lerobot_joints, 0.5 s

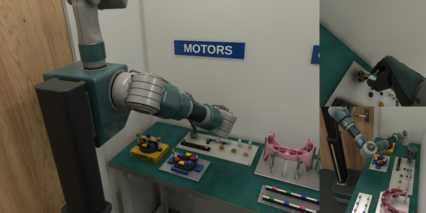R joints 52 30 -70 89 18 -80 60, 615 -115 70, 0 -23 -97, 99 -11 3, 6, tips 15 32 125, 15 62 126, 6 43 74, -10 40 65, -21 39 59. Torso joints 770. Base. Camera -541 -541 737, 80 44 -41, 46 -89 -7
{"j1.pos": 51.8, "j2.pos": 29.9, "j3.pos": -70.0, "j4.pos": 88.8, "j5.pos": 17.6, "j6.pos": -79.5, "j7.pos": 60.0, "grip.pos": 6, "thumb_x.pos": 14.9, "thumb_y.pos": 31.6, "thumb_z.pos": 124.6, "index_x.pos": 15.2, "index_y.pos": 62.0, "index_z.pos": 125.8, "middle_x.pos": 6.1, "middle_y.pos": 43.2, "middle_z.pos": 73.7, "ring_x.pos": -9.7, "ring_y.pos": 40.1, "ring_z.pos": 64.8, "little_x.pos": -21.5, "little_y.pos": 39.4, "little_z.pos": 59.2, "t1.pos": 769.9, "forward.pos": 0.0, "left.pos": 0.0, "turn_left.pos": 0.0}

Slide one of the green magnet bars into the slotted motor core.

{"j1.pos": 51.9, "j2.pos": 29.8, "j3.pos": -70.0, "j4.pos": 88.7, "j5.pos": 17.6, "j6.pos": -79.6, "j7.pos": 60.0, "grip.pos": 0, "thumb_x.pos": 14.9, "thumb_y.pos": 37.6, "thumb_z.pos": 124.6, "index_x.pos": 16.3, "index_y.pos": 54.5, "index_z.pos": 125.9, "middle_x.pos": 6.0, "middle_y.pos": 43.3, "middle_z.pos": 73.9, "ring_x.pos": -9.7, "ring_y.pos": 40.1, "ring_z.pos": 65.6, "little_x.pos": -21.3, "little_y.pos": 39.4, "little_z.pos": 59.5, "t1.pos": 769.9, "forward.pos": 0.0, "left.pos": 0.0, "turn_left.pos": 0.0}
